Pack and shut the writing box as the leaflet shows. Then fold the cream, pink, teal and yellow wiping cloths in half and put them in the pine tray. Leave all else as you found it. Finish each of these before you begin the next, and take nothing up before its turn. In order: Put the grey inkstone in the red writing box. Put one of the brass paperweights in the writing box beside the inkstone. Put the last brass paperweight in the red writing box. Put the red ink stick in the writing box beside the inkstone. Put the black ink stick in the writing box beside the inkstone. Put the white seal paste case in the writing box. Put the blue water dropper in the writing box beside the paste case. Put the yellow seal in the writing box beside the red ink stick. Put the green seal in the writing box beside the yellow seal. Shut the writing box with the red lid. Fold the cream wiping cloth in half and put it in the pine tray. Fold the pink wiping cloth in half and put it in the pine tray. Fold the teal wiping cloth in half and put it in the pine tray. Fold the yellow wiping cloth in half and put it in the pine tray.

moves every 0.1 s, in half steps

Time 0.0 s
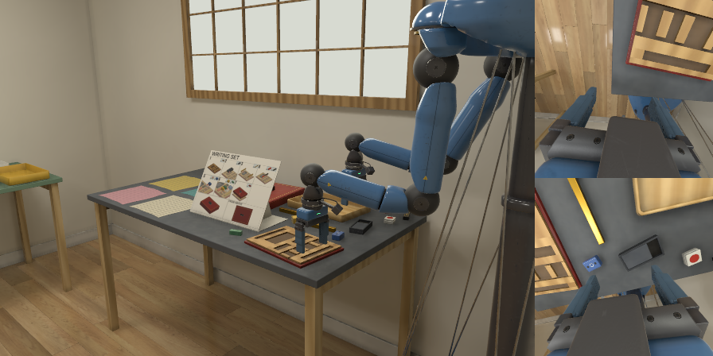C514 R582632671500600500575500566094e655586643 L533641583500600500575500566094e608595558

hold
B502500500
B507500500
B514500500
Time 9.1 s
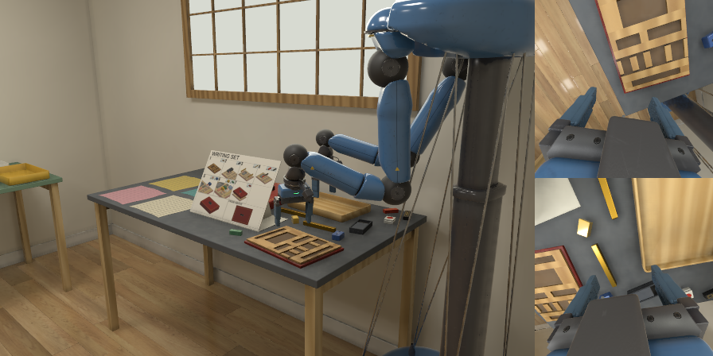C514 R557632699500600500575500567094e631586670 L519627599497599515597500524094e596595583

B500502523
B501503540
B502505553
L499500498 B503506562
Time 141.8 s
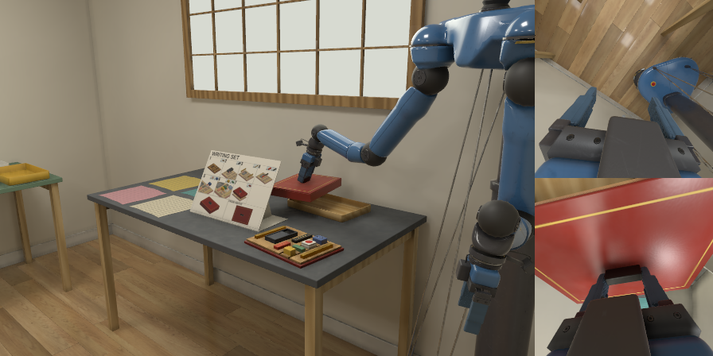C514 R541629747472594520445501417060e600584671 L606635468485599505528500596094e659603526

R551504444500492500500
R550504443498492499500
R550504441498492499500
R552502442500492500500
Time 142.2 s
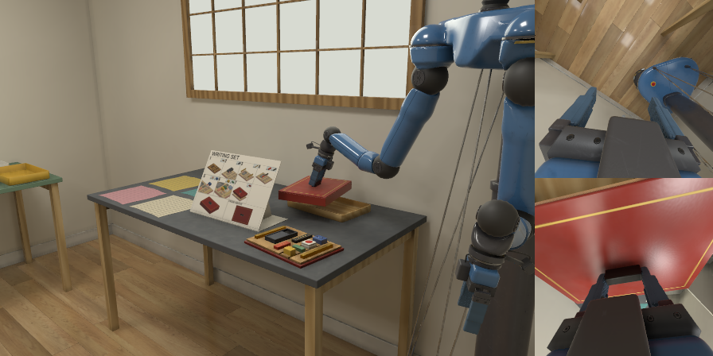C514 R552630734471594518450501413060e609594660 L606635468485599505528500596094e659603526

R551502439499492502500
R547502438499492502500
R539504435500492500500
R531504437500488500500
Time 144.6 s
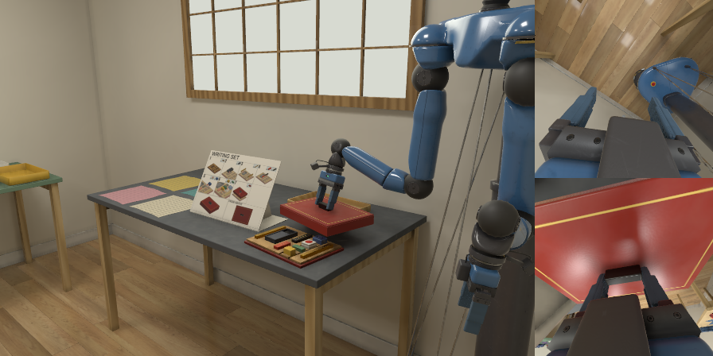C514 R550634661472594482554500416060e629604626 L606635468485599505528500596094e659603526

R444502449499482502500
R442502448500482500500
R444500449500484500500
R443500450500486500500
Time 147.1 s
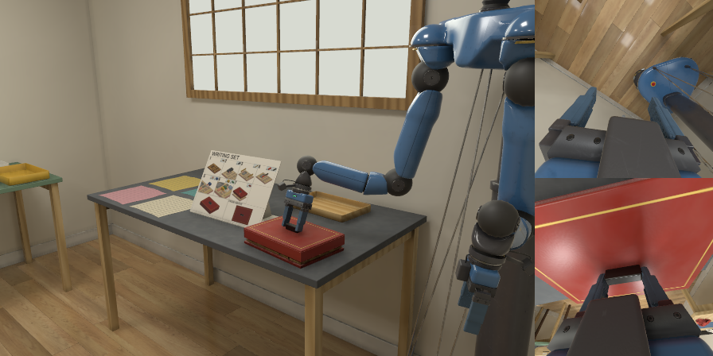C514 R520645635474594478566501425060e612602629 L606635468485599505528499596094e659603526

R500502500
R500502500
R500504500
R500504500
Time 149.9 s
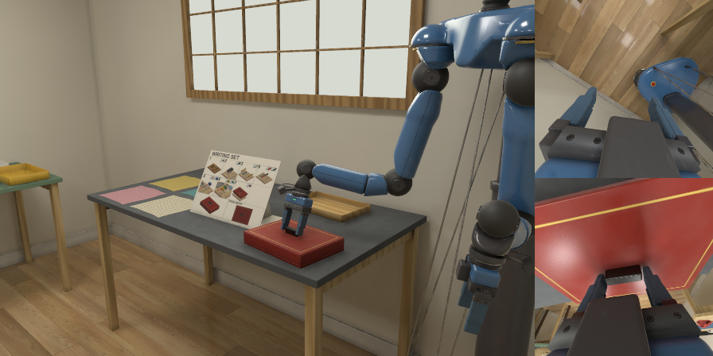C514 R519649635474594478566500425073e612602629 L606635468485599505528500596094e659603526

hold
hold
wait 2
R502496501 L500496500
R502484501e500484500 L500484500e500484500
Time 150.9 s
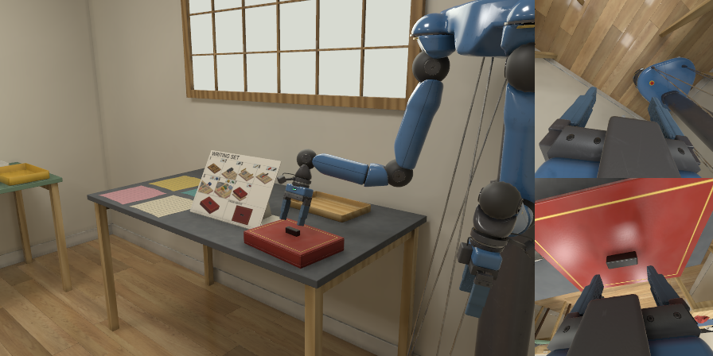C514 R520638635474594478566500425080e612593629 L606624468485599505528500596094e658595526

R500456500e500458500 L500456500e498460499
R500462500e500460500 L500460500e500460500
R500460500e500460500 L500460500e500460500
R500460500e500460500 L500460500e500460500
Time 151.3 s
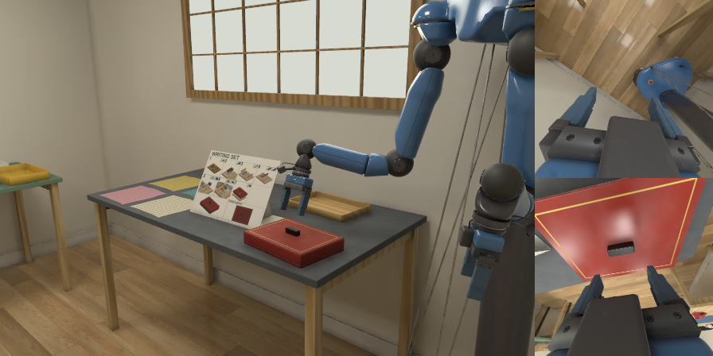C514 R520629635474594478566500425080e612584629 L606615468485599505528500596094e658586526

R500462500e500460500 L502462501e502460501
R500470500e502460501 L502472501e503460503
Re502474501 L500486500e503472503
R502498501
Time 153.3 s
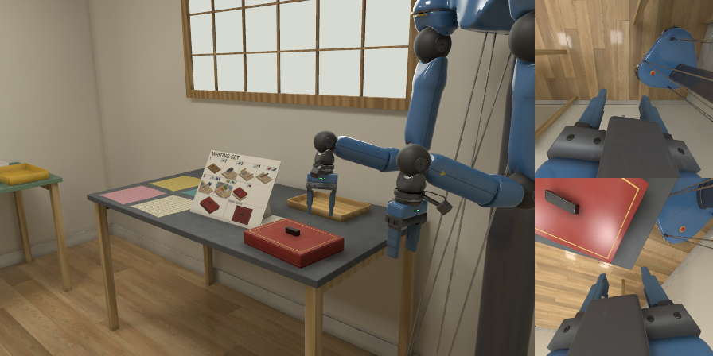C514 R542619597493599489598505482060e622578622 L579614509495600503583502556060e659579520

R538492433510466495500 L451506574497536497500
R538492435510468495500 L451506574497536497500
R537490437510468497500 L452504572497534497500
R533490442508470496500 L456504565499532497500
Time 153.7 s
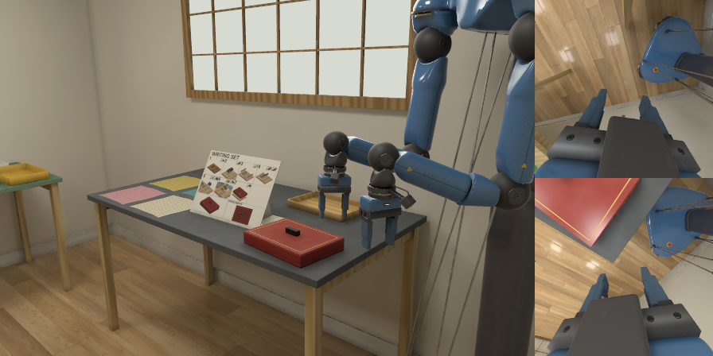C514 R550617583498600496600502507060e621578620 L569616525499600501595501533060e648579519

R529492449508474496500 L464504555499528497500
R521496465505482498500 L474502538498518499500
R514498479503490499500 L484500522500510500500
R508498490501496498500 L494500511
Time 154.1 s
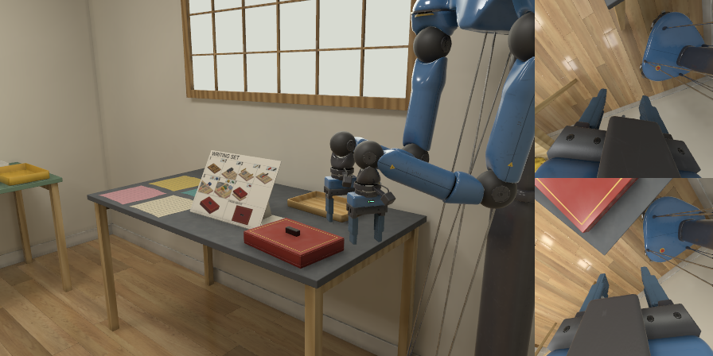C514 R554616576500600500598500519060e620578617 L564616533500600500598500520060e640578521

L499500504500502500500
R500498500
R500498500500500500500
hold
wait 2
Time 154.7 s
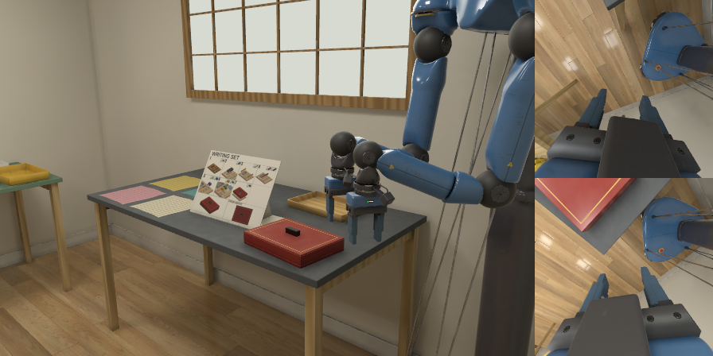C514 R554616576500600500598500520060e620578617 L564616533500600500598500520060e640578521

L498498499
hold
hold
hold
B501501498
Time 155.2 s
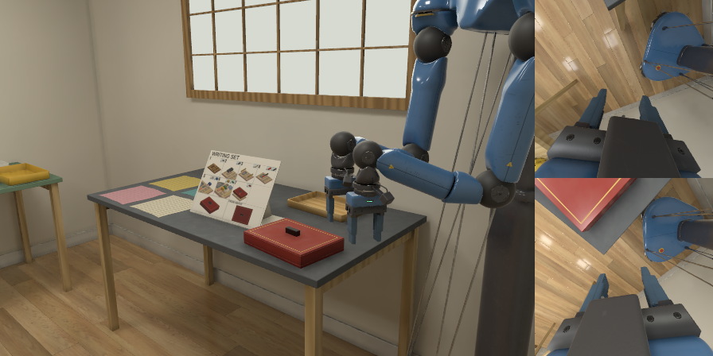C514 R554616576500600500598500519060e620578617 L563616533500600500598500520060e640578521

B502505494
R500500500 B505510487
B508516480
B511521474
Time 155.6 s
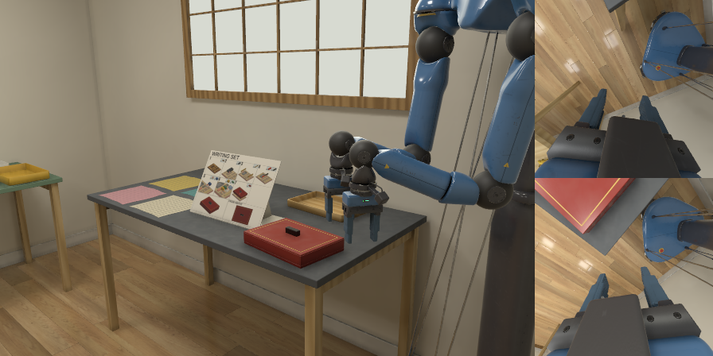C514 R553616576500600500599500515060e620578614 L560616533500600499599500515060e636578517

B513526468
L499502496 B516530461
B519534455
B521538449
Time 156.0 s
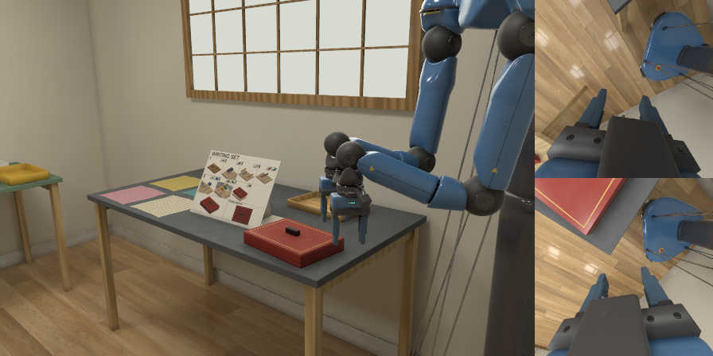C514 R549616574500600500600500502060e621578605 L551616530500600500600500503060e625578507

B523542444
B525545439
B528549435
B530552431
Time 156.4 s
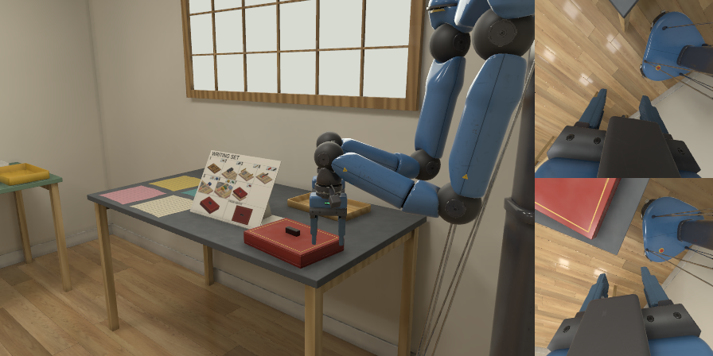C514 R543616573500600500599500483060e619578590 L536616530500600500599500483060e606578493

B531554428
B533556424
B534558422
B535560419
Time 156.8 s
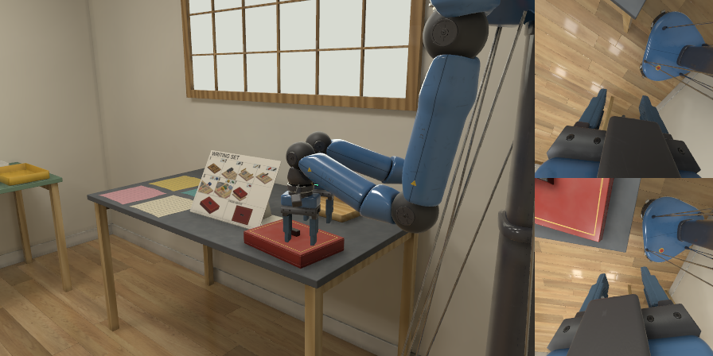C514 R535616574500600500592500460060e613578573 L518616534500600500592500461060e578578482

B536561418
B536562418
B536562418
B536561418
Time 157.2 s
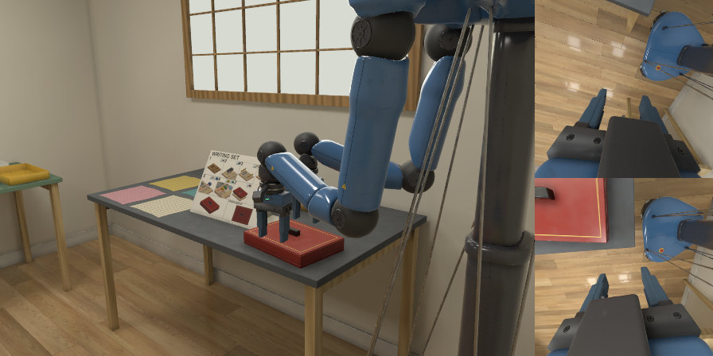C514 R527616576500600500579500438060e602578556 L500616542500600500579500439060e545578476

B536560418
B535560419
B534558421
B533557424
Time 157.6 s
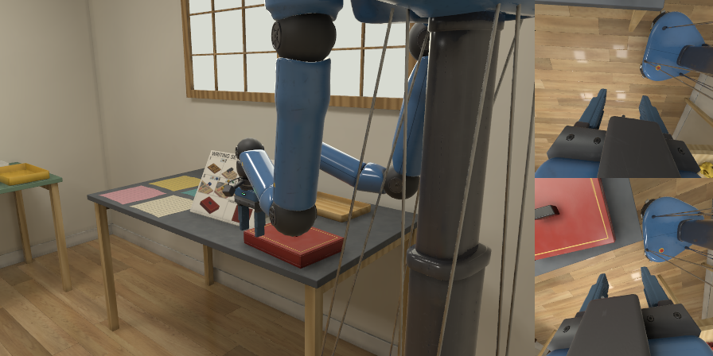C514 R520616582500600500561500421060e588578543 L486616555500600500561500421060e513578480

B531554427
B529552431
B528549434
B526546438
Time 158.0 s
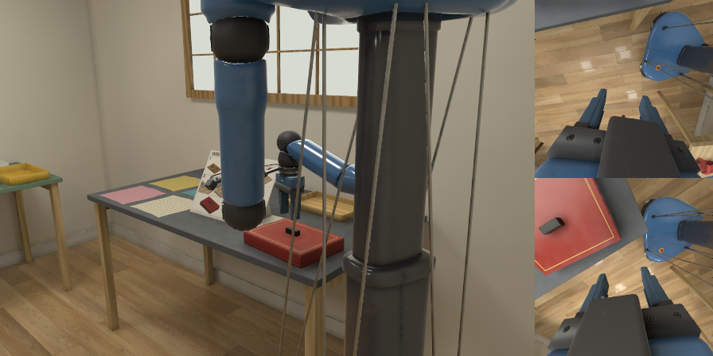C514 R516616586500600500545500411060e573578534 L477616566500600500546500411060e486578489

B524543444
B521539449
B519535454
B516530460
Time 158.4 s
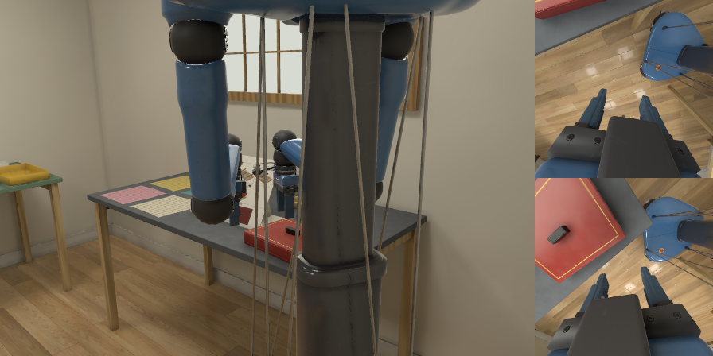C514 R513616591500600500530500405060e561578530 L471617577500600500531500405060e468578500

B513525467
B510521473
B508516479
B506511485
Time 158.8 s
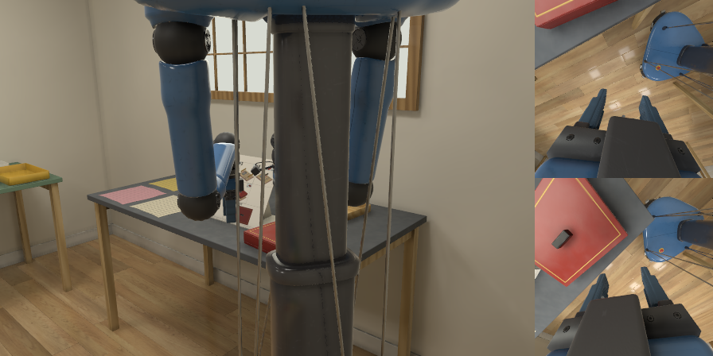C514 R512616594500600500521500402060e554578529 L469616584500600500522500402060e459578507

B503505493
B501502498
B501503499
B504507496
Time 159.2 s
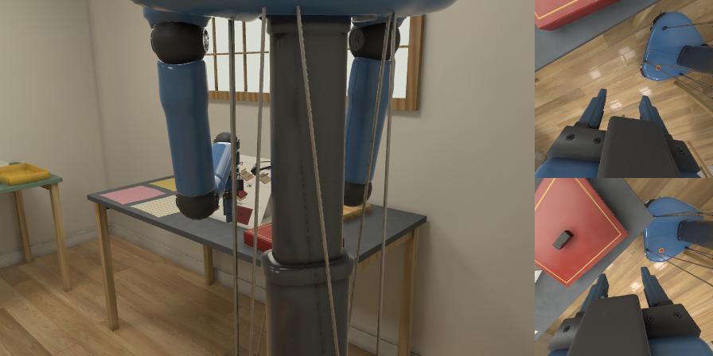C514 R512616594500600500520500402060e553578529 L469616585500600500521500402060e457578508

B506511494
B508514493
B510517491
B512521489
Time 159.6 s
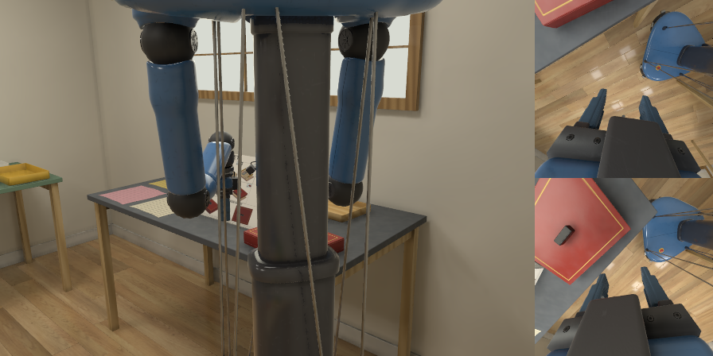C514 R507616596500600500518500402060e548578530 L464616588500600500518500402060e451578512

B514524487
B516527486
B518529484
B519532482
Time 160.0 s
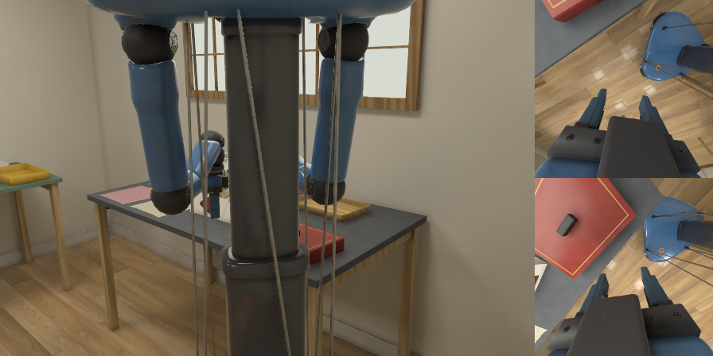C514 R499616601500600500513500401060e537578533 L455616595500600500513500401060e440578519

B521535481
L498500501 B523539479
B525541478
B526543476
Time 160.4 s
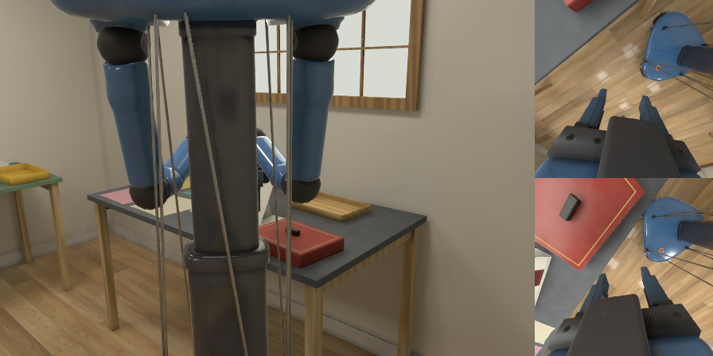C514 R487616609500600500506500400060e521578538 L443616606500600500507500400060e423578530

B528546475
B529548474
B531550473
B532552471
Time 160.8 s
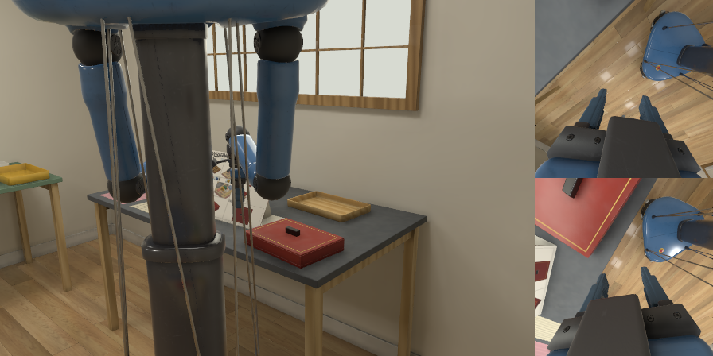C514 R473616619500600500498500400060e502578545 L429616620500600500499500400060e404578545

B533554470
B534556469
B535558469
B536559468
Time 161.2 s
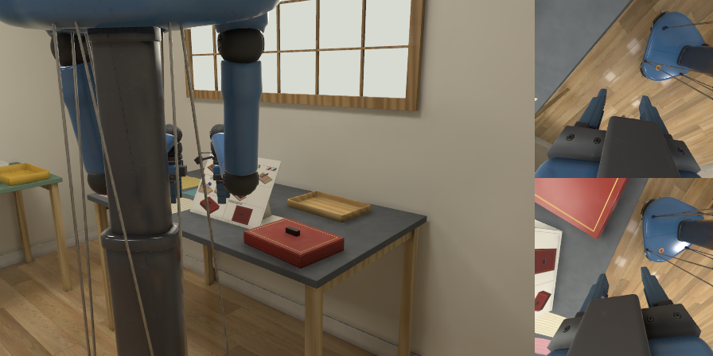C514 R458616633500600500489500401060e480578556 L415616637500600500489500401060e383578566

B537560467
B538561467
B538561467
B538562466
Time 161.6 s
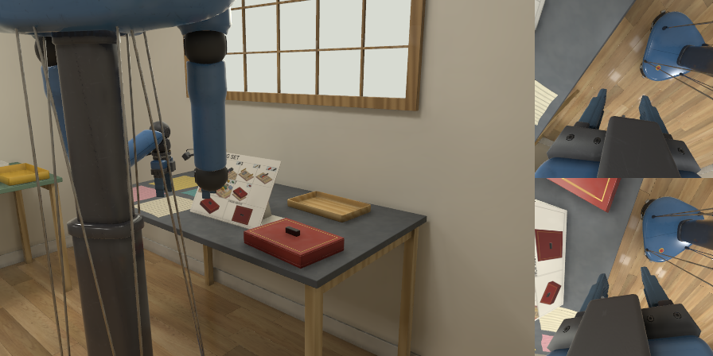C514 R444616649500600500478500402060e458578571 L401616658500600500479500402060e362578590

B539563465
B539563465
B539563465
B539563465
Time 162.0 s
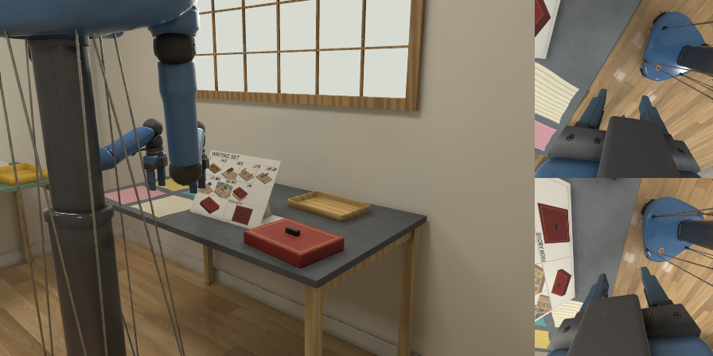C514 R431616667500600500468500405060e437578588 L389616681500600500468500405060e343578617

B539563465
B539563466
B538562466
B538561467
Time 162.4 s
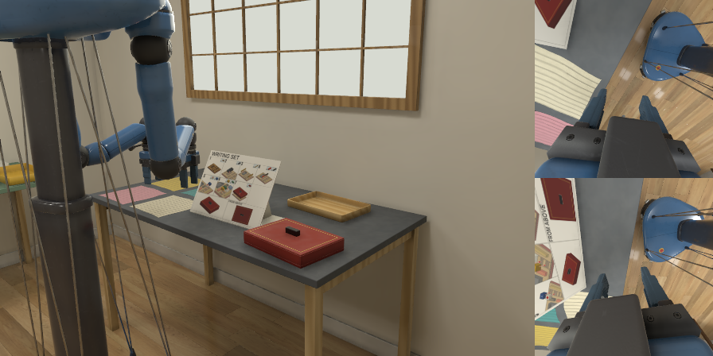C514 R420616686500600500458500409060e417578607 L380616705500600500458500409060e327578646

B537560467
B536559468
B535558468
B535557469
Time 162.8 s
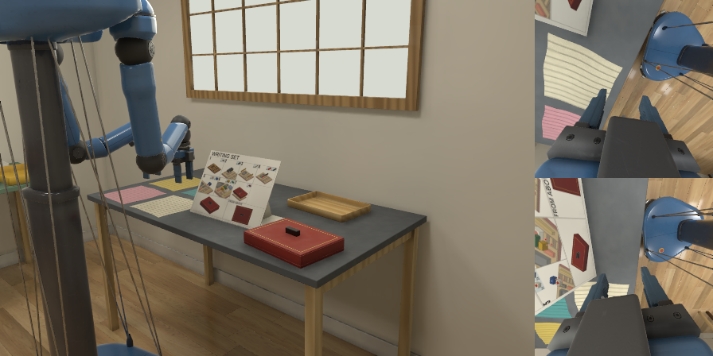C514 R412616705500600500449500414060e401578627 L374616727500600500450500414060e315578675

B534555470
B532553471
B531551472
B530549473
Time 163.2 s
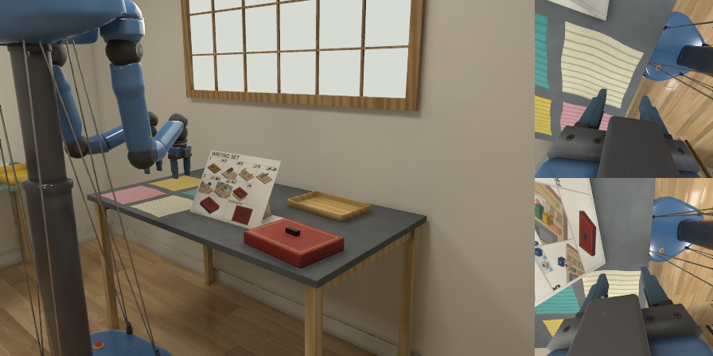C514 R407616721500600500443500418060e388578646 L370616746500600500443500418060e307578702

B529547474
B527544476
B525542477
B523540479
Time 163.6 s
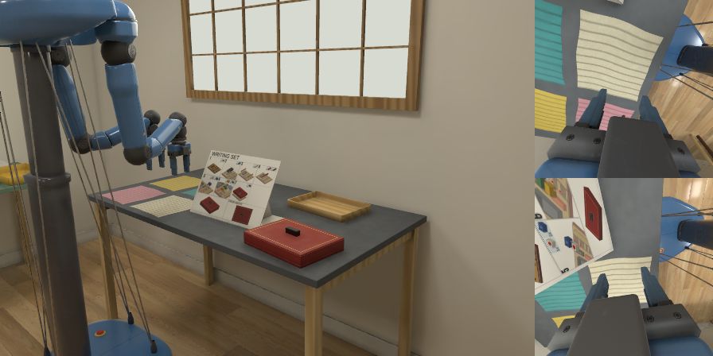C514 R403616738500600500436500423060e379578663 L369616766500600500436500423060e302578725

B522537480
B520533482
B518531483
B517528485
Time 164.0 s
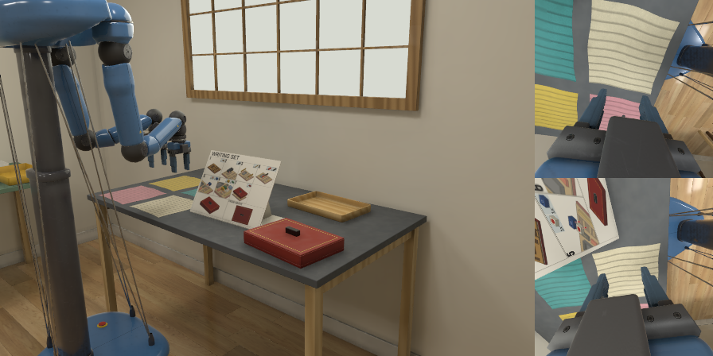C514 R401616748500600500432500427060e372578676 L368616778500600500433500426060e300578743

B515525486
B513521488
B510518490
B509515492
